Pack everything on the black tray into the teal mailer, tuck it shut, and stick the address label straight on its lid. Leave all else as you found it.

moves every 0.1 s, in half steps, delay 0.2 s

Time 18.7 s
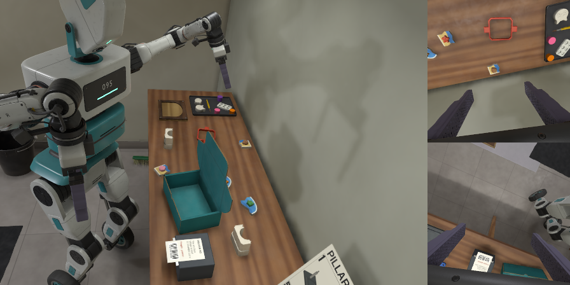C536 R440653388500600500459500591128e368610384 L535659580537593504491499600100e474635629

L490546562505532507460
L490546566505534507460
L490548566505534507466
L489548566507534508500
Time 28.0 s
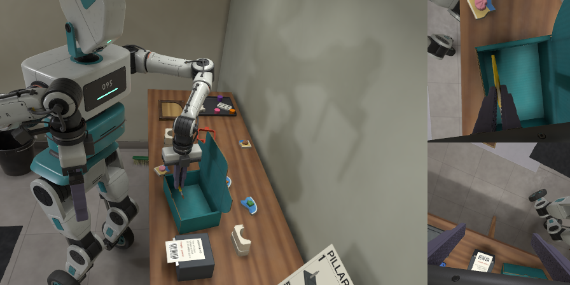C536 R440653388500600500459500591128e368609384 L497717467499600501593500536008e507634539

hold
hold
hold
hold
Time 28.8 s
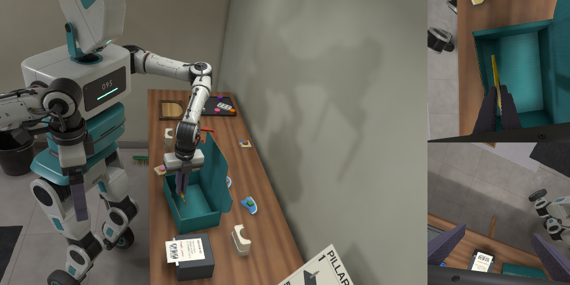C536 R439653388500600500459500591128e368610384 L498721464500600500593500536008e506636536

L500564500
L500552500
L500540500
L500530500500500500514
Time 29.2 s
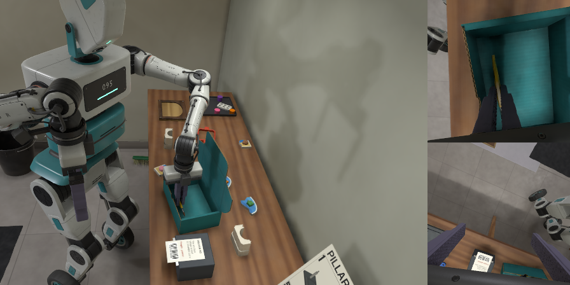C536 R440653388500600500459500591128e368610384 L499734464500600500593500536008e505644535

L500514500
hold
hold
L500500500
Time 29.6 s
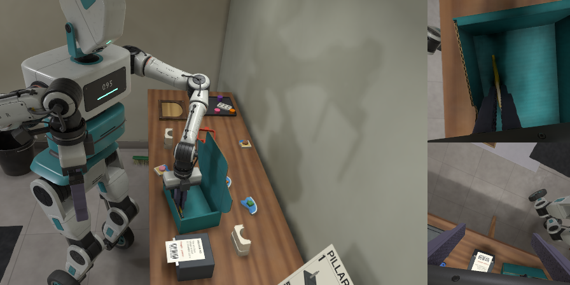C536 R440653388500600500459500591128e368610384 L498738464500600500593500536021e505646534

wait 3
L500478500
L500452500e505468509
L500424500e506452510
L498410504500498500526e505446513
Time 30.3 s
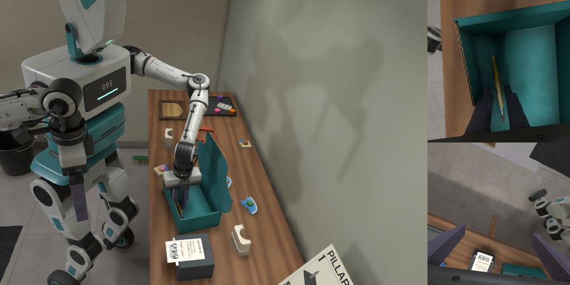C536 R440653388500600500459500591128e368610384 L498735464500600500593500536022e505643535

L490424531498498499500
L479450563498498499500
L472476586496496498500
L469494598496496498500
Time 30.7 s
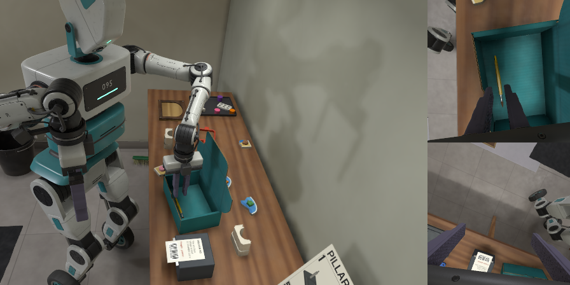C536 R439653387500600500459500591128e368610384 L497719468501600499593500537022e508633543

L468500604498496499500
L470500605498496499500
L476502606498496499500e496490607
L484502608498496499500e487492611
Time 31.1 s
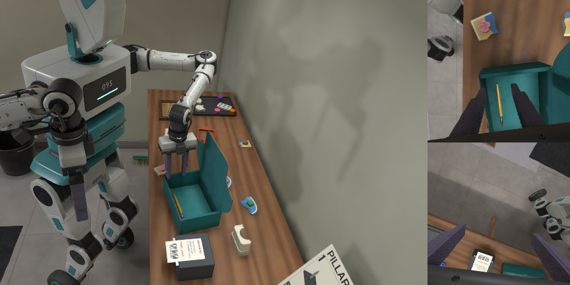C536 R440653388500600500459500591128e368610384 L490716490503600496592499540048e510631565

L493502607498496499500e476500619
L501500609496496498500e461506628
L513500608496496498500
L522500608498494499500
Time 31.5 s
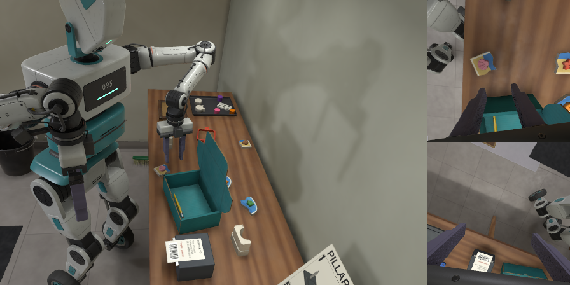C536 R440653388500600500459500591128e368610384 L488716510504600493591499542048e507630584

L528502604499496497500
L533502602499496497500
L538500602498496499500
L539500603496494498500
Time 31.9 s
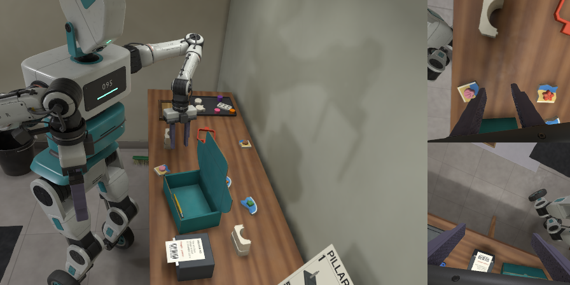C536 R440653388500600500459500591128e368610384 L492716533506599490589499545048e492634613

L539500603497494496500
L539500603499496497500e392538550
L539500603499496497500e403534536
L539500600497496496500e416526522
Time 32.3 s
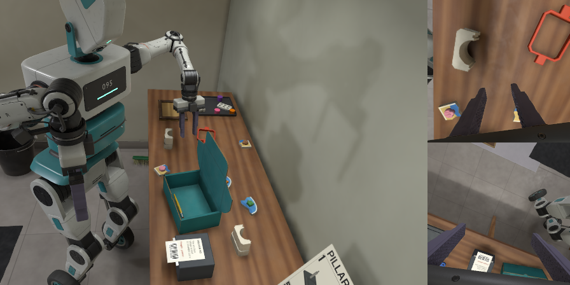C536 R439653388500600500459500591128e368610384 L502716558508599487587500549048e461644635

L538500602497496496500e430522513
L538500602497496496500
L540500601499496497500
L540500601499496497500e472508502
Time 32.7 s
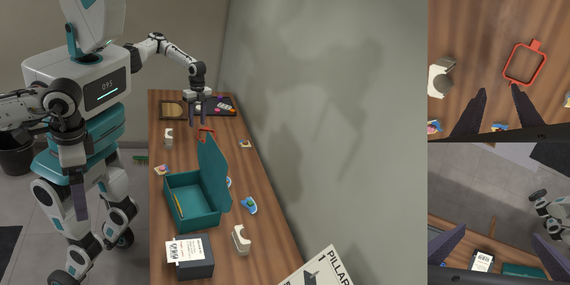C536 R439653388500600500459500591128e368610384 L509716578510598484586500551048e447648639

L540500601497496496500e478514500
L538500602496496498500
L538500602496496498500
L539500600499494497500
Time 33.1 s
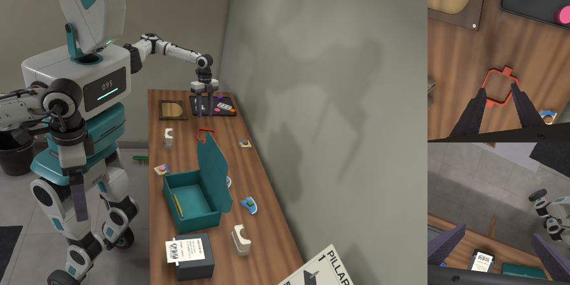C536 R440653388500600500459500591128e368609384 L519716603512598481584500554048e440651640

L539500600499494497500e514504498
L539500600497496496500
L539502599497496496500
L535506590499496497500
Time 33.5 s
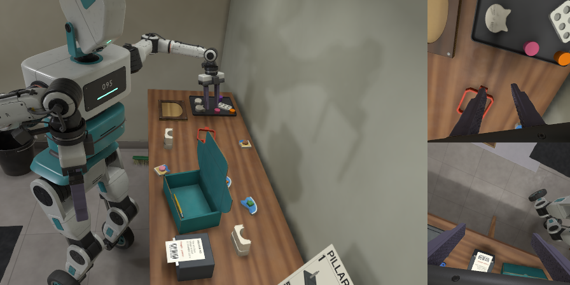C536 R439653388500600500459500591128e368610384 L527716625514597479582501557048e444651639

L524514565
L517520539501498498500
L509516518
hold
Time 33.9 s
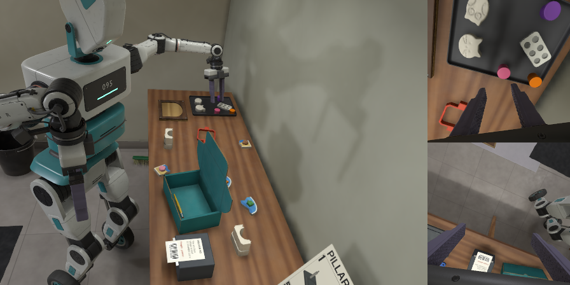C536 R440653388500600500459500591128e368610384 L534718641515596477581501559048e451648638

hold
hold
L503514499
L503530499
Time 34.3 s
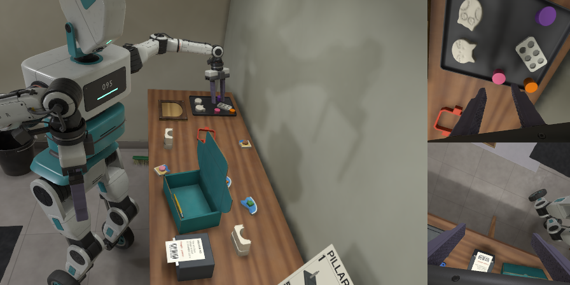C536 R440653388500600500459500591128e368610384 L535720643516596478581500559048e452648638

L503536499
L503534499
L503530499
L500530500e505506498
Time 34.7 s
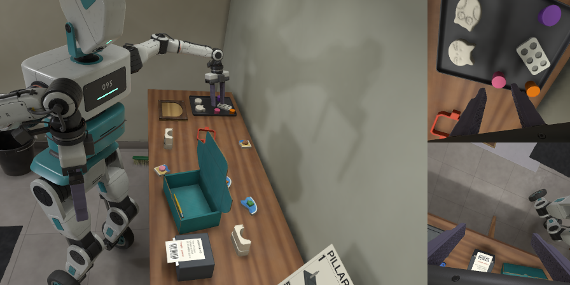C536 R440653388500600500459500591128e368610384 L535725642516596478581500559048e453648638

L500530500e504510497
L500526500e504506497
L500514500e503500499
hold
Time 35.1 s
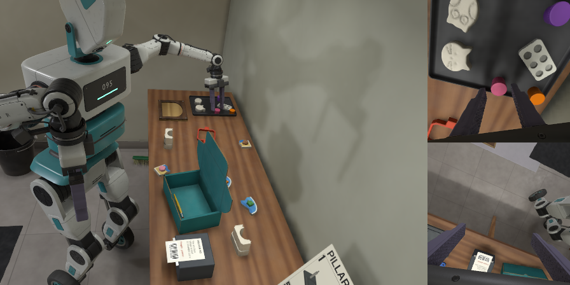C536 R440653388500600500459500591128e368610384 L535732642516596478581500559048e454649637

hold
L500500500500500500496
L500500500
hold
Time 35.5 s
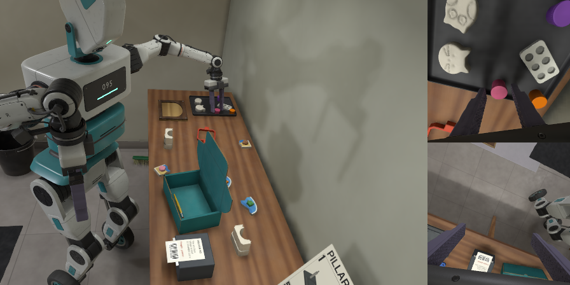C536 R439653388500600500459500591128e368610384 L535734642516596478581500559048e455649637

L500500500500500500496
L500500500
L500500500500500500496
hold
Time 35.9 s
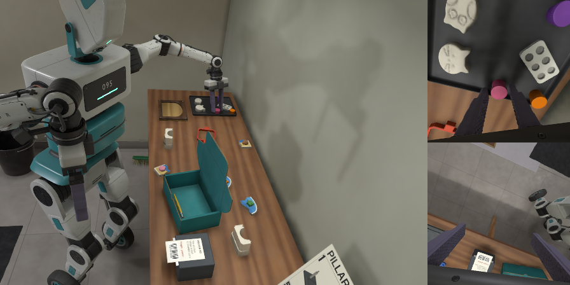C536 R440653388500600500459500591128e368610384 L535734642516596478581500559040e455649637

L500500500500500500496
hold
L500500500500500500496
hold
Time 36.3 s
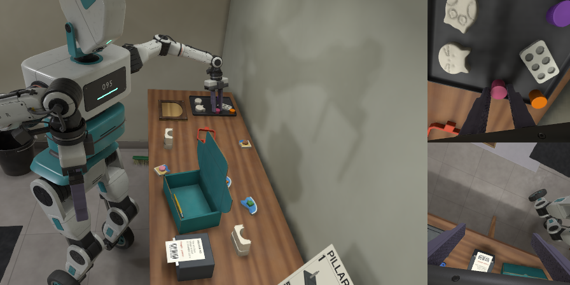C536 R440653388500600500459500591128e368610384 L535734642516596478581500559032e455649637

L500500500500500500496
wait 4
L500478500
L501450498
L498424495500498500500
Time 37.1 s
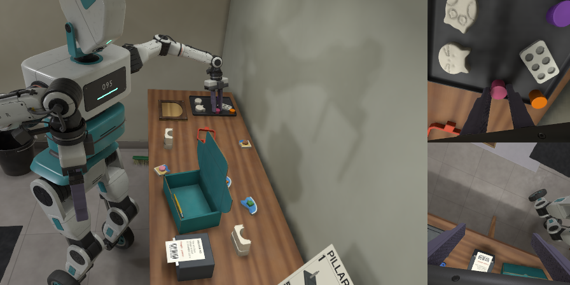C536 R440653388500600500459500591128e368610384 L535734642516596478581500559030e455649637

L494412484500496500500
L487426452500492500500
L478452421499486502500e457512506
L473476403499482502500e458516504
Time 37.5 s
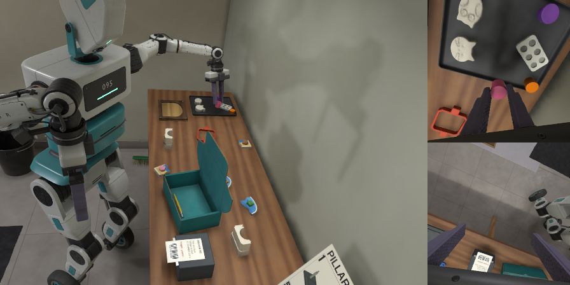C536 R440653388500600500459500591128e368610384 L535719641517596478580499560030e450649638

L472492396498480499500e463514502
L471500393497480501500
L471502393497480501500
L471502393497480501500
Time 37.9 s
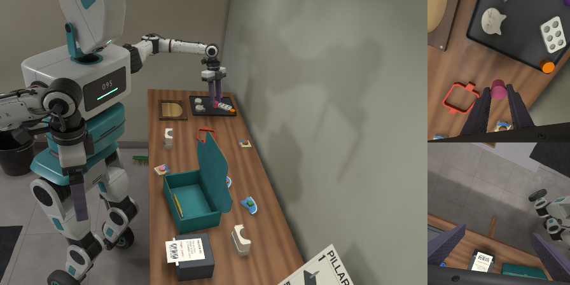C536 R440653388500600500459500591128e368609384 L529712621520596482571499570030e441651639

L471502393497478501500e504498500
L471500393497478501500e516500499
L471500393497480501500e530496497
L470500395499480502500e544490497
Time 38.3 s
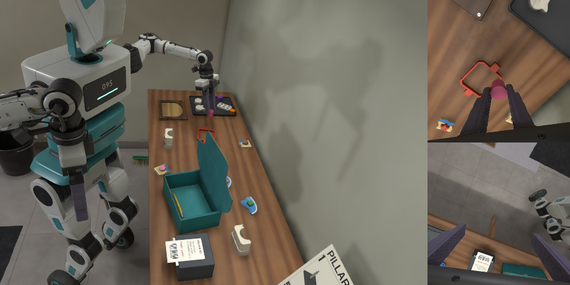C536 R439653388500600500459500591128e368610384 L522712596523596485557499582030e440650640

L472500396500480500500
L472500396498480499500
L470500395497478501500
L470500395497478501500
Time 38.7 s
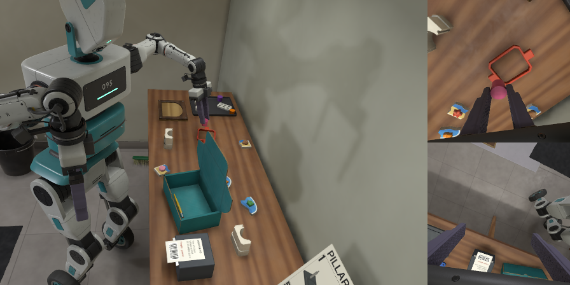C536 R440653388500600500459500591128e368609384 L517712576525596489546499589030e449648639

L470500395497478501500
L470500395497478501500
L471500393497480501500e626454403
L471500393499480502500e620456382
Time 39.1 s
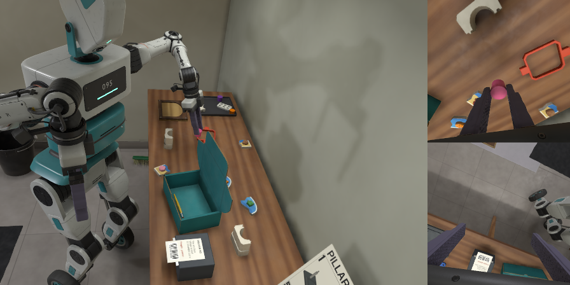C536 R440653388500600500459500591128e368609384 L510712553527596492531499595030e472640630

L473498394499478502500e605464364
L477500394497478501500e583474362
L482500394498478499500
L492500392498478499500
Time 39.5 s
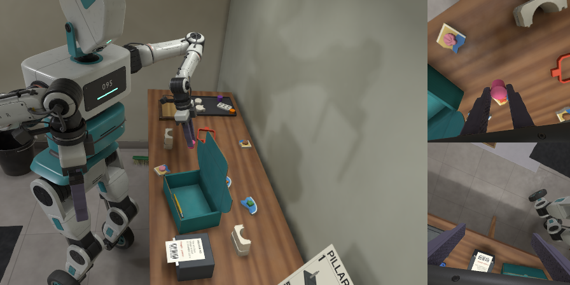C536 R440654388500600500459500591128e368610384 L504712530527596497516499599030e498631604

L502498390497478501500
L514498391497478501500
L527500398498478499500e506498394
L541500400498480499500
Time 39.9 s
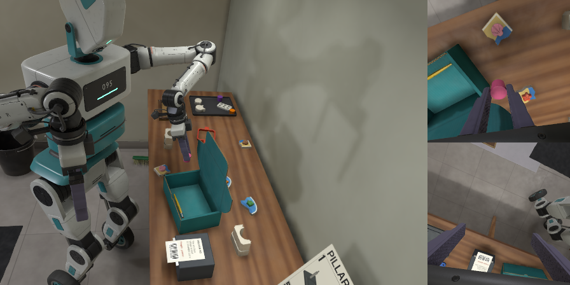C536 R440653388500600500459500591128e368610384 L502712503527596501497499600030e510629567

L549500402498480499500
L554500406498480499500
L556500410498480499500
L559498413499482497500
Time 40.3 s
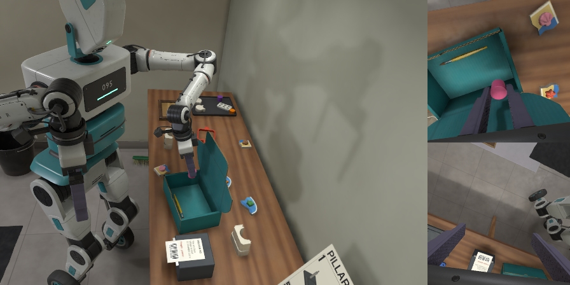C536 R440653388500600500459500591128e368610384 L509712484527596506482499598030e509630551

L557498418499484497500e472508420
L544500437499486497500
L530500457499490497500
L517500479
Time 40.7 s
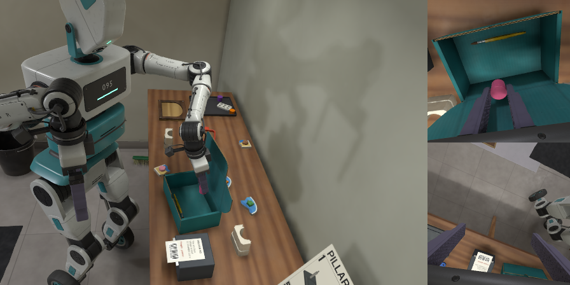C536 R440653388500600500459500591128e368609384 L522712463525596510467499594030e502634528

L509498495498500499500
L504500502
hold
L500502500
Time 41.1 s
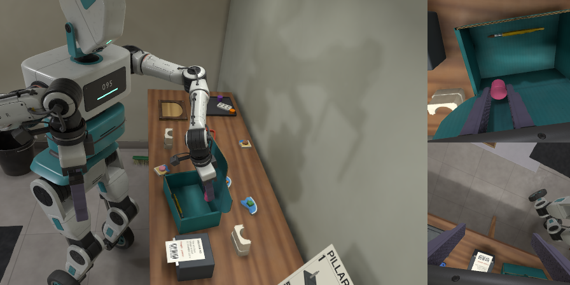C536 R440653388500600500459500591128e368610384 L524712459526596510464500593030e501635526

L500518500
L502538501
L502560501
L502570501
